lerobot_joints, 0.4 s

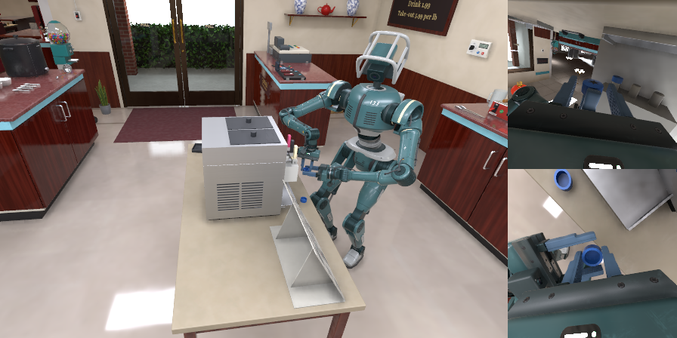R joints 61 31 -79 110 63 -92 45, 401 -85 115, 6 2 -100, 50 -86 1, 34. L joints 52 29 -107 102 -72 -32 -54, 401 -86 109, 50 -86 -10, 86 50 0, 56. Torso joints 362. Base. Camera 1509 797 944, -55 -66 -52, -78 62 3
{"right_j1.pos": 61.4, "right_j2.pos": 31.5, "right_j3.pos": -78.5, "right_j4.pos": 109.9, "right_j5.pos": 62.7, "right_j6.pos": -92.1, "right_j7.pos": 44.6, "right_grip.pos": 31, "left_j1.pos": 52.4, "left_j2.pos": 28.9, "left_j3.pos": -107.0, "left_j4.pos": 101.7, "left_j5.pos": -72.3, "left_j6.pos": -31.7, "left_j7.pos": -53.7, "left_grip.pos": 51, "t1.pos": 362.1, "forward.pos": 0.0, "left.pos": 0.0, "turn_left.pos": 0.0}

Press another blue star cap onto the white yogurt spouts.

{"right_j1.pos": 61.4, "right_j2.pos": 31.5, "right_j3.pos": -78.5, "right_j4.pos": 109.9, "right_j5.pos": 62.7, "right_j6.pos": -92.1, "right_j7.pos": 44.6, "right_grip.pos": 0, "left_j1.pos": 52.4, "left_j2.pos": 28.8, "left_j3.pos": -106.9, "left_j4.pos": 101.5, "left_j5.pos": -72.1, "left_j6.pos": -31.7, "left_j7.pos": -53.9, "left_grip.pos": 14, "t1.pos": 362.1, "forward.pos": 0.1, "left.pos": -0.1, "turn_left.pos": 0.0}
